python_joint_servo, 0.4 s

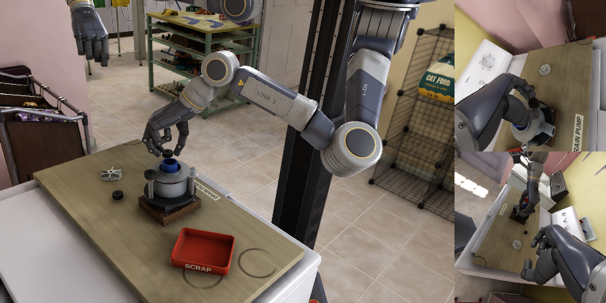R joints 68 93 -84 75 126 -84 -70, 480 -326 273, 0 0 -100, 22 98 0, 16, tips 17 25 107, 17 68 108, 6 43 74, -10 40 66, -22 39 60. L joints 19 53 -69 96 43 -75 14, 475 -43 146, 0 1 -100, -67 74 1, 25, tips 16 -27 124, 24 -66 125, 6 -69 125, -10 -43 56, -22 -42 51. Torso joints 724. Base. Camera 913 550 567, -64 -59 -49, -71 70 7
right.servo_j([1.188, 1.630, -1.459, 1.303, 2.206, -1.469, -1.225])
right.gripper.move(0.016)
right.move_thumb(0.017, 0.025, 0.107)
right.move_index(0.017, 0.068, 0.108)
right.move_middle(0.006, 0.043, 0.074)
right.move_ring(-0.010, 0.040, 0.066)
right.move_little(-0.022, 0.039, 0.060)
left.servo_j([0.332, 0.921, -1.211, 1.673, 0.749, -1.304, 0.253])
left.gripper.move(0.025)
left.move_thumb(0.016, -0.027, 0.124)
left.move_index(0.024, -0.066, 0.125)
left.move_middle(0.006, -0.069, 0.125)
left.move_ring(-0.010, -0.043, 0.056)
left.move_little(-0.022, -0.042, 0.051)
torso.move(0.724)
base.move(0.000, 0.000, 0.000)

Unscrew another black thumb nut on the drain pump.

right.move_middle(0.006, 0.043, 0.075)
right.move_ring(-0.011, 0.040, 0.066)
right.move_little(-0.021, 0.039, 0.060)
left.servo_j([0.269, 1.056, -1.131, 1.313, 1.422, -1.368, -0.846])
left.gripper.move(0.026)
left.move_thumb(0.016, -0.026, 0.124)
left.move_index(0.023, -0.066, 0.125)
left.move_little(-0.021, -0.041, 0.052)
